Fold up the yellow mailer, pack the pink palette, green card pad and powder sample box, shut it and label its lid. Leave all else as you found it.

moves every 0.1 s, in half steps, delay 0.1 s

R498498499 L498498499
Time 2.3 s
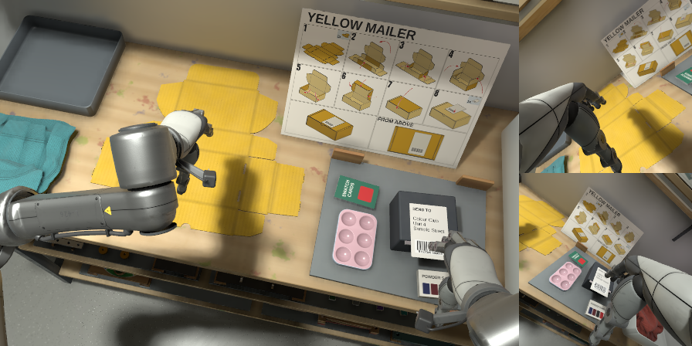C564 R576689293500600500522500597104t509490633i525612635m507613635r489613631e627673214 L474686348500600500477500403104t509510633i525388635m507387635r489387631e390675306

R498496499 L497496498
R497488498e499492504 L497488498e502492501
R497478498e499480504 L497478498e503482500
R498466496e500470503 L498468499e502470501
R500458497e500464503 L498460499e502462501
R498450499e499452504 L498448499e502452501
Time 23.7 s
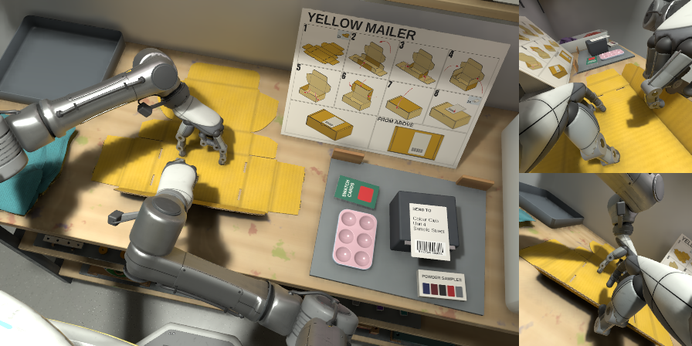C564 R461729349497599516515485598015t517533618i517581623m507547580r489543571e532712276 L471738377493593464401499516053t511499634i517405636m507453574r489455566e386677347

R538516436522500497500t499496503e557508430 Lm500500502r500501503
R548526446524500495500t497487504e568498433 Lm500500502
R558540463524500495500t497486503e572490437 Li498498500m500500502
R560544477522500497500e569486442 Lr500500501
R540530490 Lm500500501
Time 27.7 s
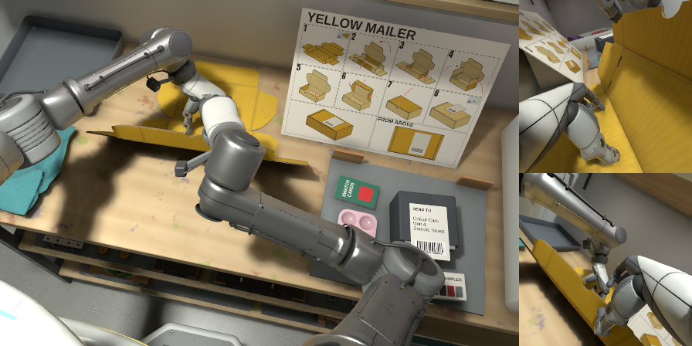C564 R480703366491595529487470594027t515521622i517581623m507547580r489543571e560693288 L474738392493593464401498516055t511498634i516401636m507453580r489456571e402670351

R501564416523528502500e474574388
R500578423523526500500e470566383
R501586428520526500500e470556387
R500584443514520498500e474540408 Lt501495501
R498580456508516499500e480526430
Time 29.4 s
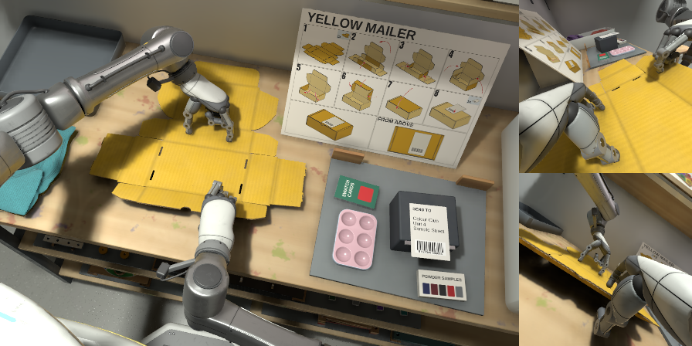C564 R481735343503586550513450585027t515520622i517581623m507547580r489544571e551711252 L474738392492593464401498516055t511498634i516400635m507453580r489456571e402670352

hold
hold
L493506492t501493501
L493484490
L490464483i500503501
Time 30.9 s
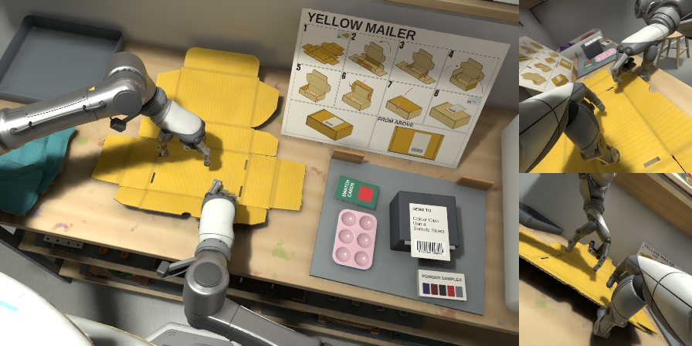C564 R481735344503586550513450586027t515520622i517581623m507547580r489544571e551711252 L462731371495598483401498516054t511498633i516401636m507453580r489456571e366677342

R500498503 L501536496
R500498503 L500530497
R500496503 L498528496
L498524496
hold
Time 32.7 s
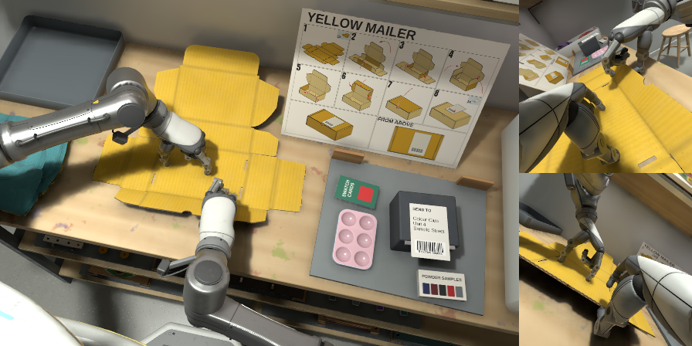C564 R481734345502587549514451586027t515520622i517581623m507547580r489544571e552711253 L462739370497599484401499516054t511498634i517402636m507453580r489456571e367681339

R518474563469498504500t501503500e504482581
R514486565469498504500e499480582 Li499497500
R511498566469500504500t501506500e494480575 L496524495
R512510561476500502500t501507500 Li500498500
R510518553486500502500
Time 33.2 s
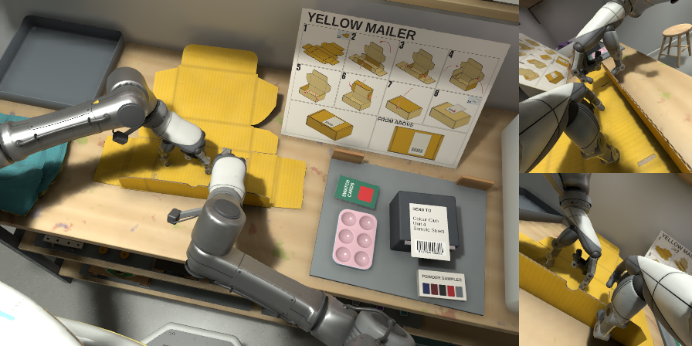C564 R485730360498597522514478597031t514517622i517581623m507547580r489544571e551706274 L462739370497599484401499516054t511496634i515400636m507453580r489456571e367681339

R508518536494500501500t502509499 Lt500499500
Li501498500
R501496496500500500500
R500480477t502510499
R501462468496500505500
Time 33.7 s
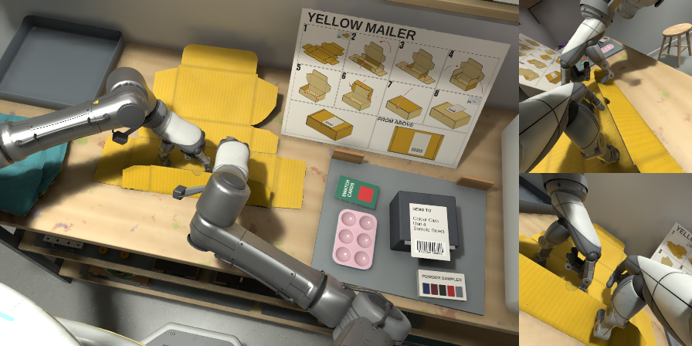C564 R486732365497598518514483597028t515520622i517581623m507547580r489544571e551705276 L462739370497599484401499516054t511496634i515400636m507453580r489456571e367681339

R508446469490498510500e520488503 Li501499500
R513452480490498510500
R509474492494500505500t500498500 Lt500500499i502499500
Rt499494501
R498500499t499494501 Li502499500
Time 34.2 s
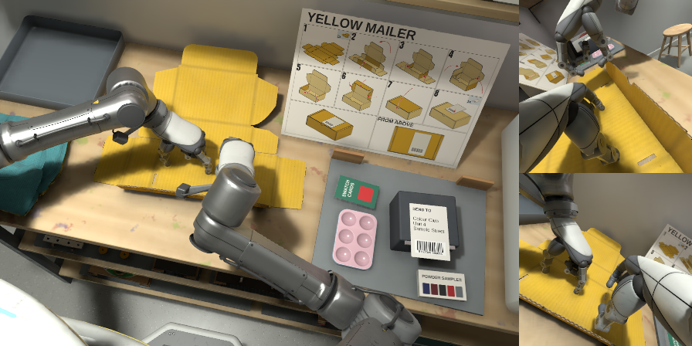C564 R487722359491599512514489598021t516527621i517581623m507547580r489544571e554703276 L463739370497599484401499516054t511497634i516400635m507453580r489456571e367681339

Lt500500501
R501500498
R503500500t500499500 Li502500500
R530494503496498505500t499496502i499504502 L498502493i502500500
R571484506492498511500t498493505i499507505 L496474495
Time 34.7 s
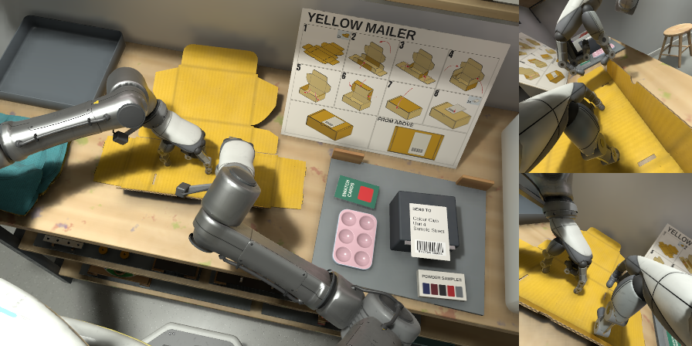C564 R487722359492599512515489598027t515521622i517581623m507547580r489544571e554703276 L463739370497599484401499515054t511497634i516400635m507453580r489456571e367681339

R598478506489496514500t498491508i500508508e583456472 L481438506494494505500
R603480502488496516500t498491509i501506509e586448469 L457410518484482511500i499501500
R589500504492498514500t498490506i501507506e566458465 L432402531476472515500
R571528508494500511500t498490503i500511503 L416400542472468517500
R556550512496500509500t499491501i500513501 L405418554468462516500
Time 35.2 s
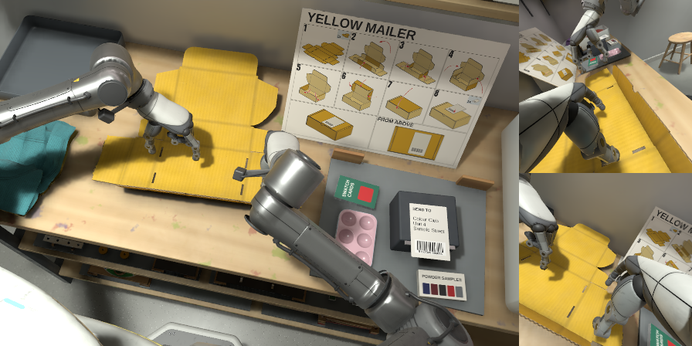C564 R510721361479598502512500599049t511506634i517594635m507547580r489544571e574693267 L452721374492595471400492502054t511497634i517401635m507453580r489456571e357669343

R543562512498500509500t499494500 L400440567464456515500
R528564509t500496500i500503500 L398462576461450516500
R513560502 L396474582459448514500
R502540497500502500500 L403490580459448514500
R500518497 L412502577462448514500
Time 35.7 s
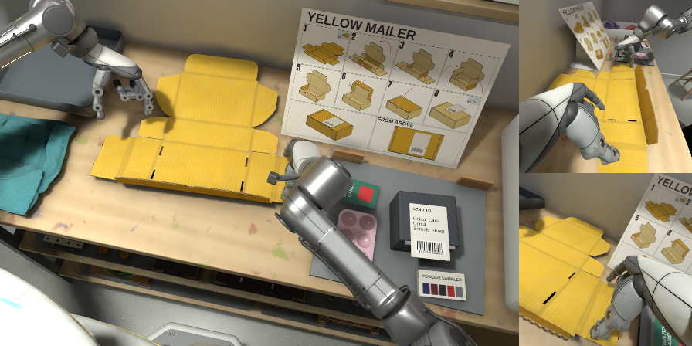C564 R518734363474597501512503599062t510498634i516605636m507547580r489544571e574694262 L429709390498581442408476470054t511497634i517401635m507453580r489456571e351660345

L446522562467452510500
R500500497 L482544547474458505500
L514564531477464500500
L532576524477464500500
L542584521479464502500
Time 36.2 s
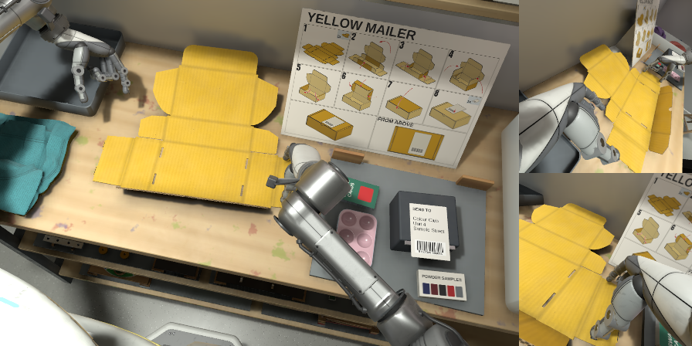C564 R518737363474597501513503599063t510497634i516605636m507547580r489544571e573695261 L420717405524559423429457444054t511497634i517401635m507453580r489456571e361662349

L543584522480464500500
L532562514487474500500
L516528502
L505504496
hold
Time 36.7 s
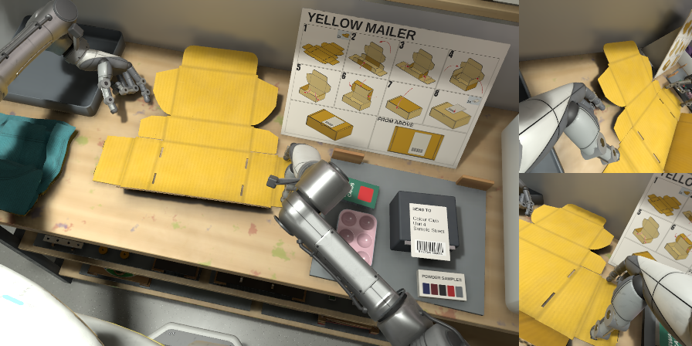C564 R518737363474597501513503599063t510497634i516605636m507547580r489544571e573695261 L427731409541549423441449437054t511497634i517401635m507453580r489456571e373666351

hold
hold
hold
L502498497
hold
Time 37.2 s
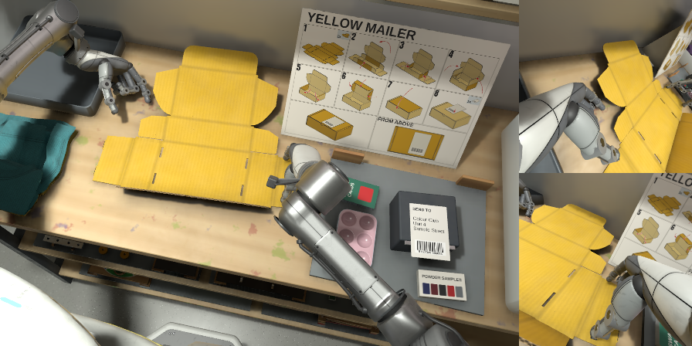C564 R518737363474597501513503599063t510497634i516605636m507547580r489544571e573695261 L428732409541550423441450436054t511497634i517401635m507453580r489456571e373667351

hold
R500506497
R501514498 L502498497498498499500
R501518498 L519498494488490499500
R501518498 L538496493478480496500
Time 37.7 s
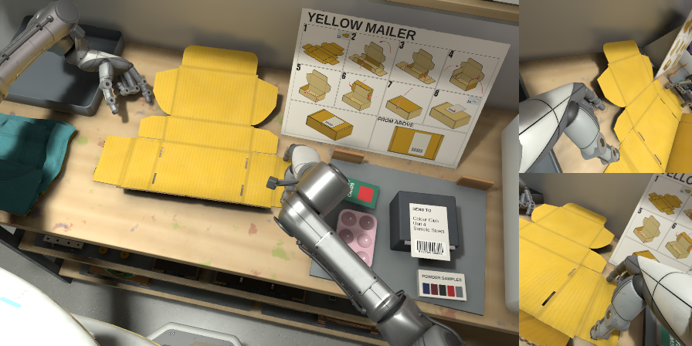C564 R518739363474597501513503599062t510497634i516605636m507547580r489544571e572696260 L428732409542549423442449436054t511497634i517401635m507453580r489456571e374667351

R500522497 L548496493472476497500e530502507
R501528498 L546496492474478495500e522502504
R500530497 L538484489486492492500
R502528494t500501500i499501500 L526470482500508490500
Rt500503500 L520456477512520487500i499500501
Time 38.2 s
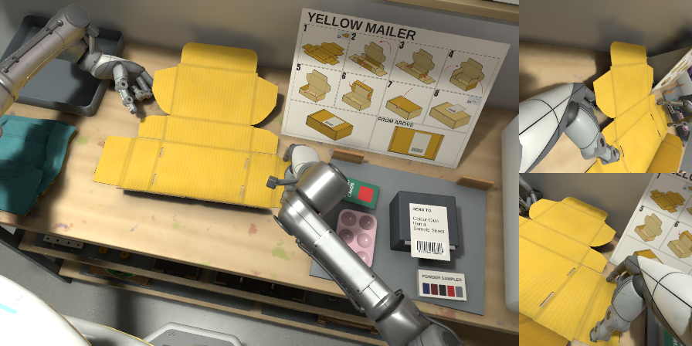C564 R518739364474597500513503599065t509495634i516604636m507547580r489544571e572696261 L439729407554532422447441439054t511497634i517401635m507453580r489456571e376668351

Ri499502499 L516450475519526484500
Rt500503500i499502499 L514458475521526486500
Rt500504501 L510466477524526488500i500501500
Ri500502500 L506476479527526490500
Rt501505501 L504480481529524492500
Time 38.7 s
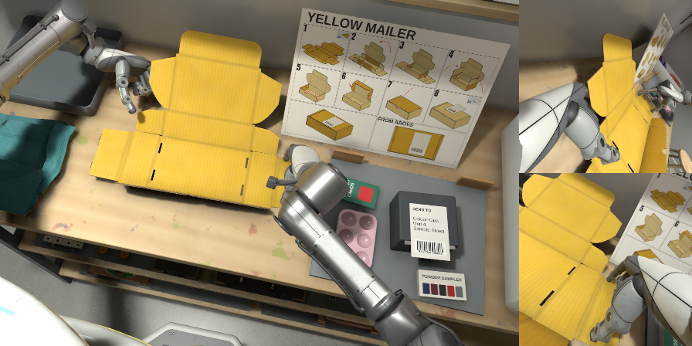C564 R518739364474597500513503599065t510495633i516604635m507547580r489544571e572696261 L442719401540542419428459444054t511497634i516401636m507453580r489456571e370668349

L504482481528524493500
Rt501505501i499503500 L504484481528524493500
L506486479529524494500
Rt501506501 L504488478530522493500
Ri499503499 L504490478530522493500
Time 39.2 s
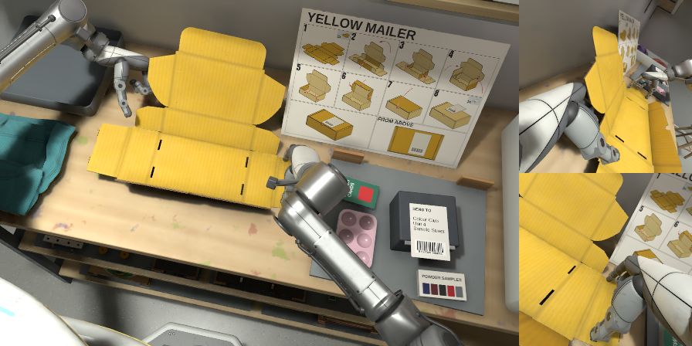C564 R518739364474597501513503599064t510496633i517605636m507547580r489544571e572696261 L442716396527561425415478452054t511497634i516401636m507453580r489456571e364668347

L504492478532520494500
L502492477532520494500i501501500
Rt501507502 L504492475532520494500e473498490
Ri498503499 L504494475531522496500
L505496474531522496500i502501500
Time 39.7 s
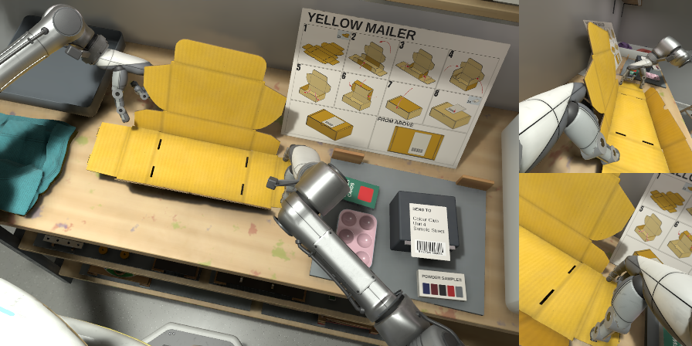C564 R518739364474597500513503599064t510496634i517605636m507547580r489544571e572696261 L442714391518580442407495464054t511497634i515401635m507453580r489456571e356669343

Rt501507501 L504498471530522500500
Rt500506501i499498500 L505498466529524504500
Rt500509501i500493501m500500498r500500498 L506498462528524506500i502500500
Rt500514502i500488502m500500496r500500497 L506500462529524504500
Rt500512501i500490501r500500497 L506504459529524504500i502499500
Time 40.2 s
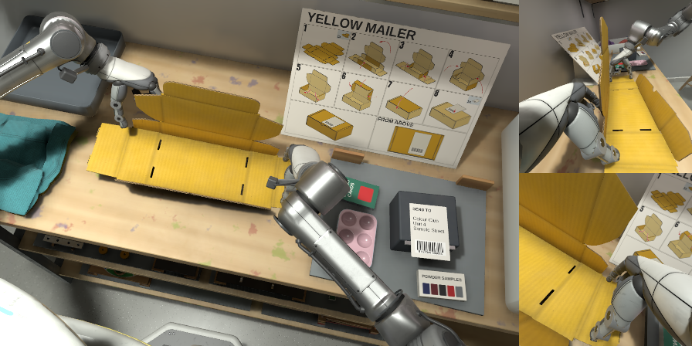C564 R518739364474597500512503599064t510495634i517603636m507547579r489544570e572696261 L442714385507593464402501483053t511497634i516402635m507453580r489456571e351669340

Rt501510501i500493501m500500497r500500497 L504508458531522506500
Rt501510501m500500497r500500497 L501512456532520504500i502499500
Rt500509502i499495501m500500497r500500497 L502518454533518500500
Rt500508502i499497501m500500497r500501497 L499526454528514499500
Rt500506501i499498500r500501499 L498530456522512501500i501499501
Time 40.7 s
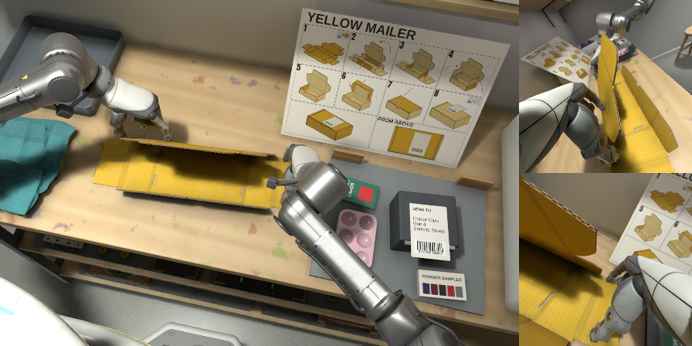C564 R518739364474597500513503599064t510495633i517603636m507547573r489544565e572696261 L442718375501600492400501501054t511497634i517401635m507453580r489456571e344672333

Rt500507501m500500501 L497536458512508501500
Rt500511501i499493501m500500501 L499540462
Rt500511501m500501498r500500499 L499530474500500500500
Rt500509501i499495501 L500518487i501500500
Rt500507501i499497500m500500499
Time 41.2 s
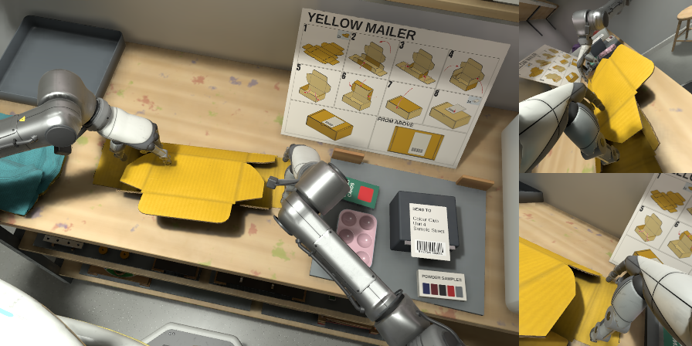C564 R518739364474597500512503599064t510495633i517603636m507548573r489545564e572696261 L441725367501600500400501504054t511497634i516401636m507453580r489456571e341676327

Rt500506501i499498500m500499502r500500501 Li502500500
Rt500505501i499499500m500499503r500500502
R500526493m500500503r500499503
Ri499500500m500500503r500499503
Rt500504501m500500503 Li502501500
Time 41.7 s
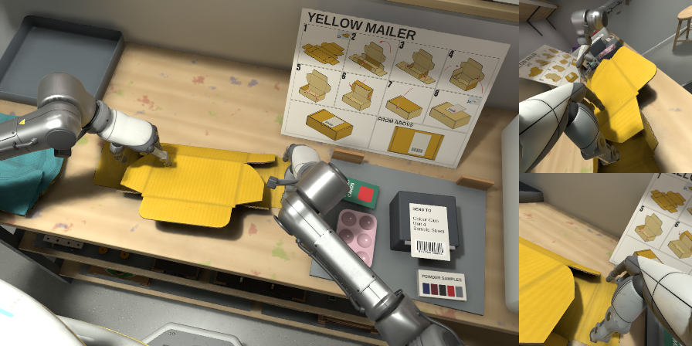C564 R518739364474597500512503599065t510495633i517603635m507547574r489544566e572696261 L441726367501600500400501504054t511497634i516400635m507453580r489456571e341676327

Rr500500502
Rm500500502
hold
Rr500500501 Li502501501
Ri499500500
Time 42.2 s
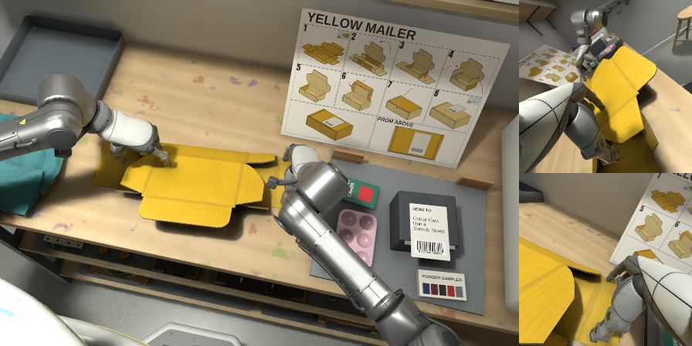C564 R518739364474597500512503599065t509495633i517604635m507547578r489544568e572696261 L441726367501600500400501504054t511497634i516400635m507453580r489456571e341676327

Rm500500501
hold
Rr500500501 Li502501500
hold
Rt501515502i499488502m500500499 L499486512496498502500t500497500i500503500
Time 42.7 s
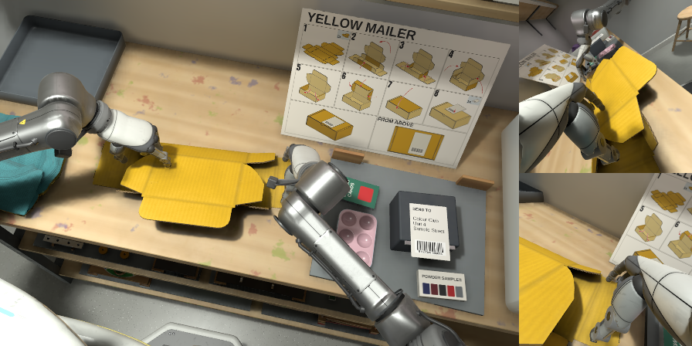C564 R518739364474597500512503599065t509495633i517604635m507547579r489544569e572696261 L441726367501600500400501504054t511497634i516401636m507453580r489456571e341676327

Rt501531501i500472501m500500497r500500498 L494458535486492502500t501496500i500506500
Rt503548497i502455496r500500497 L488444566472484501500
Rt504553495i503450494m500500497r500500497 L487450590456476502500t501496498i500505498
Rt503551494m500500497r500500497 L487470598446472502500t500495500i500505500
Rt503545492i502451492m500500497r500500497 L484494595443468502500t501484499i501516499m500500497r500500497
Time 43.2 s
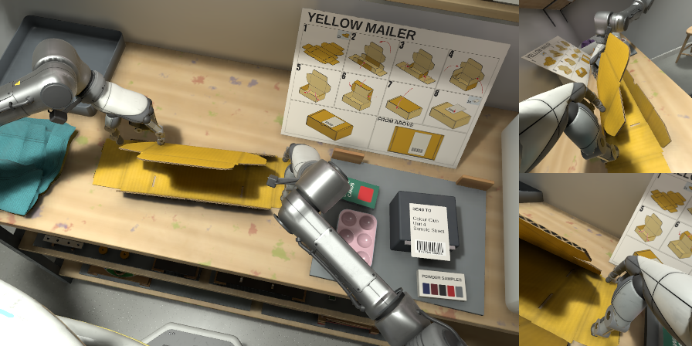C564 R519739364474597499513505599049t512508635i518600636m507547575r489544567e573695263 L439716380502597477400500491045t512491633i516407634m507453580r489456571e347668339

Rt502540490i502450490m500500497r500501497 L475512584448466503500t501475497i502524496
Rt501533491m500500497r500501497 L464520575455468504500t501481497i502518496m500500496r500500497
Rt498511495i502484492m500500497r500501497 L443520560472472501500t499493498i501506498m500500497r500500497
Rt498505494i504486479m500500497r500501497 L412522541491478498500t497520500i498479502m500500504r500500503
R499494492t500503488i503491483m500501497 L409506504513490500500i498478502m500500505
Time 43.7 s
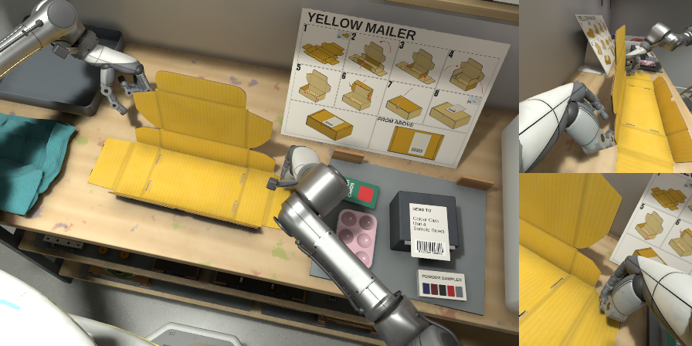C564 R518741364474597501513502599000t519547626i519560629m507547570r489545562e572697260 L429719399513581443406491466013t515470631i518428631m507453575r489456567e355666344

R499454494t499497492i502496490r500501498 L444478458532506501500
R499416492503496500500t497480500i497519503m500499510r500498509e531468518 L484450421546520505500
R499408482503492500500t496479504i496522506m500500509r500499508 L514438398554528505500
R499432474504488498500t496481503i496520504m500501508r500499508 L528450413544526505500t500501500
R499466484m500500505r500499504 L519476454
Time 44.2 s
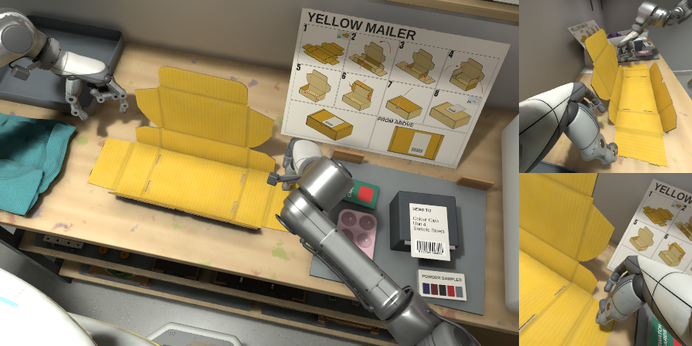C564 R518726361475597501510501600018t516527622i517576624m507547576r489544568e578690261 L420711385506596473403499476043t512490631i516408633m507453580r489456571e333662330

R501494496500496500500r500499503 L507496490503504500500
hold
hold
hold
R495478454508476496500 L532490471510510500500
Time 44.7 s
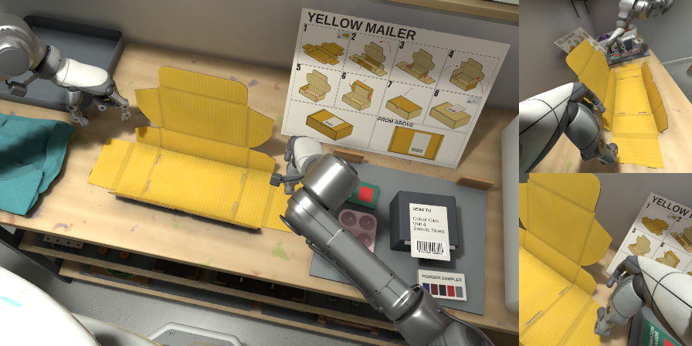C564 R518724360475597501506501600027t515521622i516581624m507547580r489544571e579690261 L422710383505597476402500479043t512490631i516408633m507453580r489456571e332662330

R487466418515456494500 L566488452520522500500
R475486416514460491500 L592494447522528501500
R460520440510478487500 L604504455519526502500
R445554466508496483500 L606512465519526502500
R440568483503508482500 L601516468518526499500
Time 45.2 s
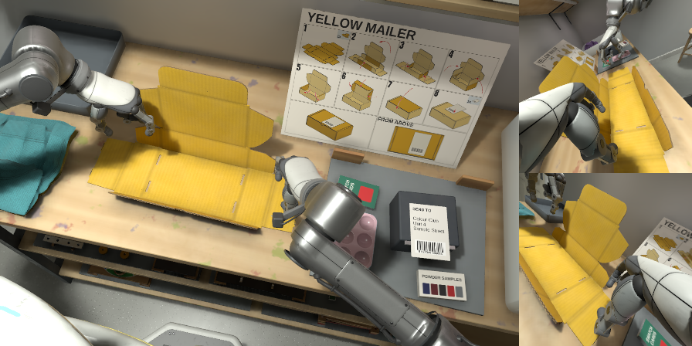C564 R513722345482598505482492598027t515521622i516581624m507547580r489544571e584686251 L438709374501599489400500496044t512490631i516408633m507453580r489456571e340666334

R459548492501510488500 L579530472514520498500
R482518494 L554550478508512499500
L531570488506506499500
L515584494
L505590496
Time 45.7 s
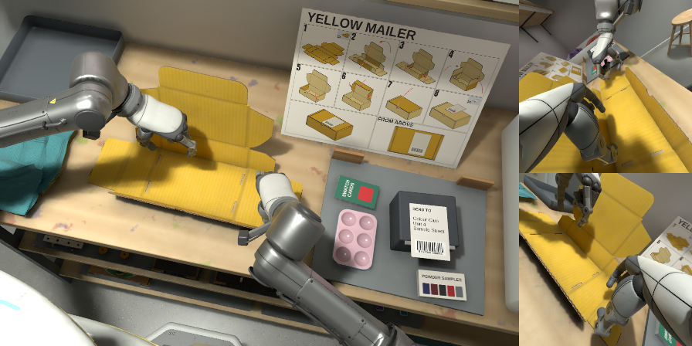C564 R506732343490599507486491599027t515521622i516581624m507547580r489544571e573698250 L457722369500600500401500512044t512490631i516408633m507453580r489456571e355677336

L504586498
L502564497
L500540497
L497528498
L498524499
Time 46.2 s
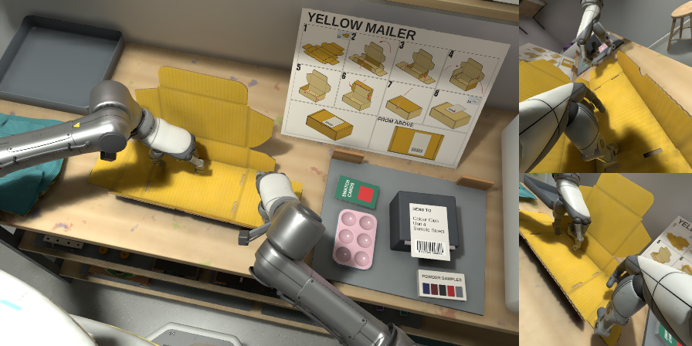C564 R506732344490599507486491599027t515521622i516581624m507547580r489544571e573697250 L458739369500600500401500512044t512490631i516408633m507453580r489456571e357684333

L496518499
hold
L497518500
hold
R500498497500502500500 Lt500500501
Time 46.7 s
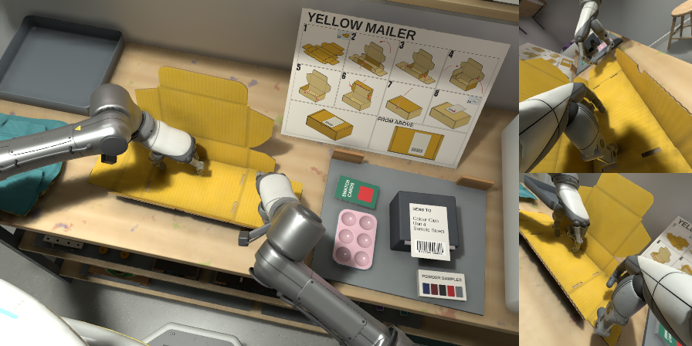C564 R506732343490599507486491599027t515521622i516581624m507547580r489544571e573697250 L459739369500600501401500512044t512490631i516408632m507453580r489456571e358684333

R510498483500514500500
R516500465500524500500
R500512450500518500500 Li499499501
R471524448500508500500e472524454 L496520499
R449536472
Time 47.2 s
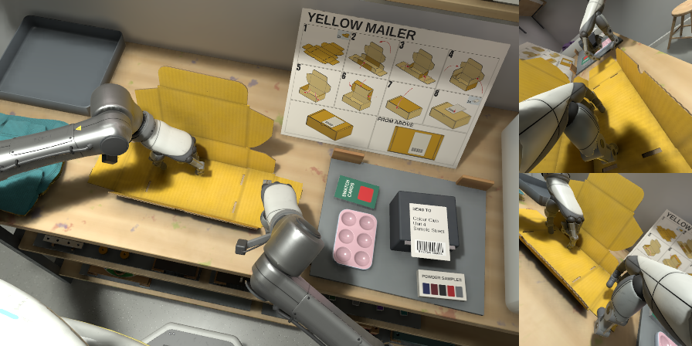C564 R507732337490599509497491600027t515521622i516581624m507547580r489544571e570700242 L459739369500600501401500512043t512490632i516409633m507453580r489456571e358684333

R444538505
R468520536
R496496552 Li499498501
R507484560500496500500 Lt500501500
R503480562500492500500 Li499498500
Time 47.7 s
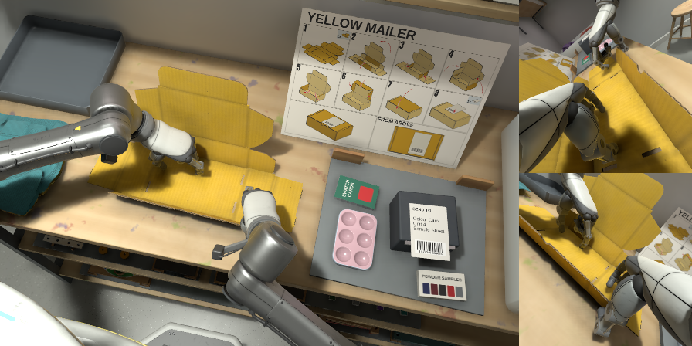C564 R499738341491599508498491600027t515521622i516581624m507547580r489544571e562706249 L459739369500600501401500512043t512490632i516409633m507453580r489456571e358684333

R485482556500486500500
R466482549500480500500e506484569
R450484533500478500500 Lt500501500
R443486520500480500500t500501499
R439494504502484501500
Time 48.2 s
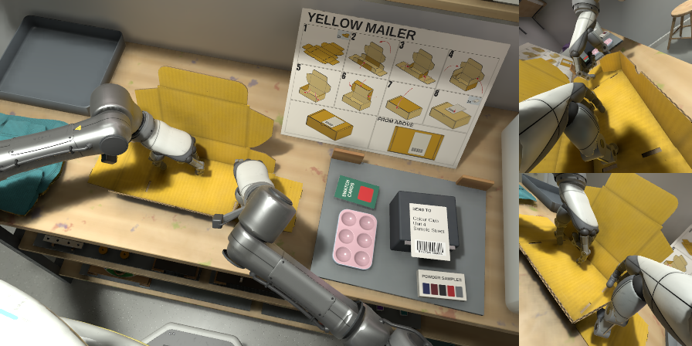C564 R493734352490599507484492598028t515520623i516581624m507547580r489544571e562703262 L459739369500600501401500512043t512490631i516408633m507453580r489456571e358684333

R448500499500490503500t500502499 Li499497501
R501500496494504511500
R558496496486518519500
R589496494484524525500e554476458
R592496497485526526500t500500501
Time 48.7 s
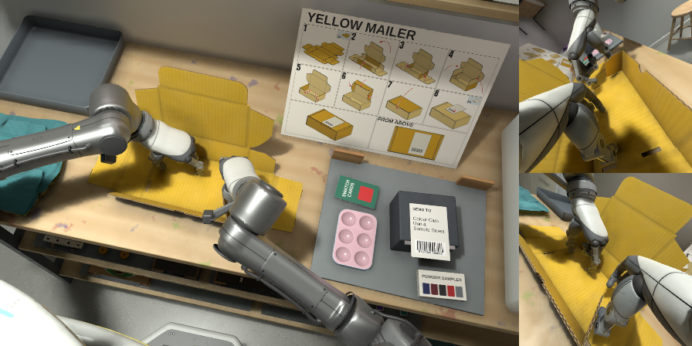C564 R491733352481598502485496599027t515521622i516581624m507547580r489544571e565702262 L459739369501600501401501512043t512490631i516408633m507453580r489456571e358684333

R587498500488526526500t500499501 Li499497500
R582500504489526524500
R578502509491526526500
R574502515491526526500 Li499496500
R558504539489526522500
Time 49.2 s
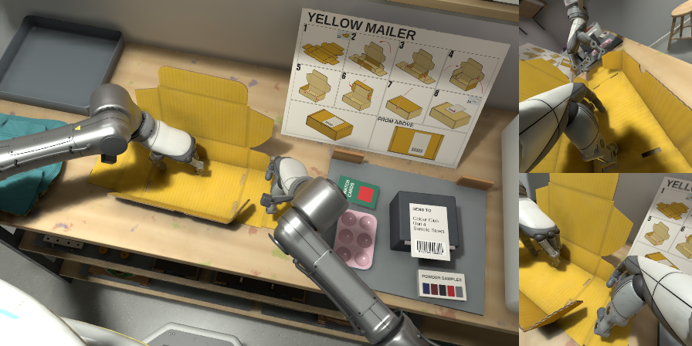C564 R512733353458591499509506599027t515521622i516581624m507547580r489544571e574697251 L459739369501600501401500512043t512490631i516408633m507453580r489456571e358684333

R532506564486524515500
R497510568487518510500
R470514553491512506500
R453516522498506499500
R448514496504502495500
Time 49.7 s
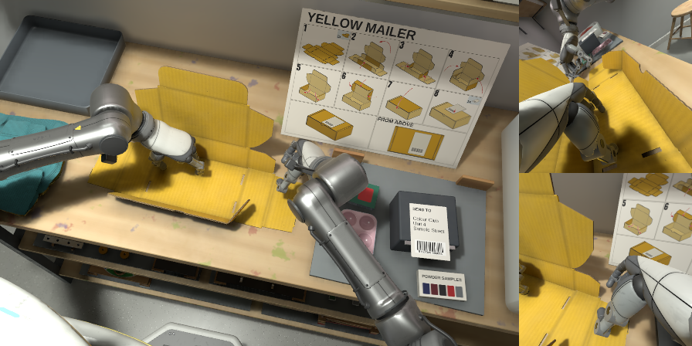C564 R514735367448585497523517596027t515521622i516581624m507547580r489544571e567700262 L459739369500600501401500512044t512490631i516408633m507453580r489456571e358684333

R454504465512500491500 Lt500501501
R462496447517500488500
R458494443518498483500
R448494453517498480500i500498500e463528462
R438492476517500480500e452528484
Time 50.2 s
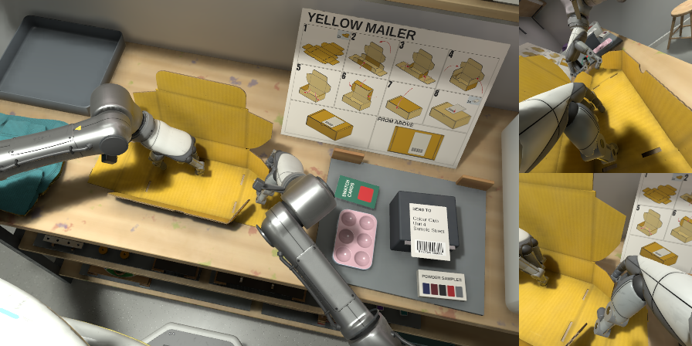C564 R502735357457590508524503597028t515521622i516582624m507547580r489544571e559707252 L459739369500600501401500512043t512490632i516408633m507453580r489456571e358684333

R432492497516500485500i500497499
R435496514512500491500
R444502521509498494500 Li500495501
R465504516i500499500
Li499495501
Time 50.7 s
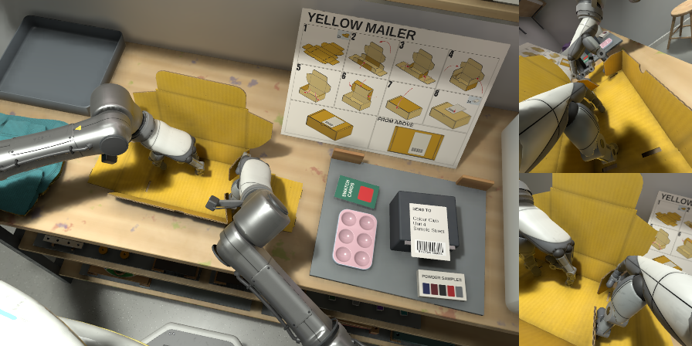C564 R489734358466592518524490597027t515520622i517580623m507547580r489544571e548712253 L459739369500600501401500512043t512490632i516408633m507453580r489456571e358684333

Rt500500499 Lt500502500
Ri500501500
Lt500502500i499495500
hold
hold
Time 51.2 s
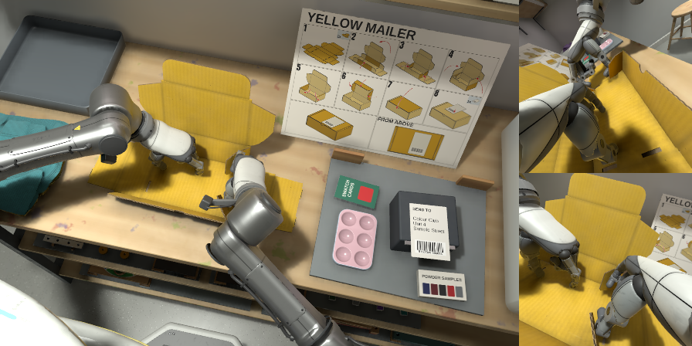C564 R487735359466592518523489597027t515521622i517580623m507547580r489544571e547713254 L459739369501600501401501512043t512490631i516408633m507453580r489456571e358684333

R500502500
Ri500501500 Li499495500
Rt500500501
Lt500502501
hold
R521498496500500507500
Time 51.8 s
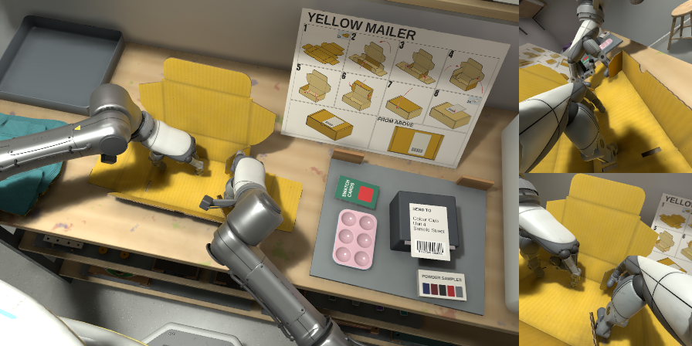C564 R487735359466592518523490597027t515521622i517581623m507547580r489544571e547713254 L459739369501600501401501512043t512490631i516408633m507453580r489456571e358684333

R555492486497500520500
R578482479496490522500i500500501e597456468 Lt500503500i499495500
R577472478498472513500
R566462482500454500500
R556456485504442491500
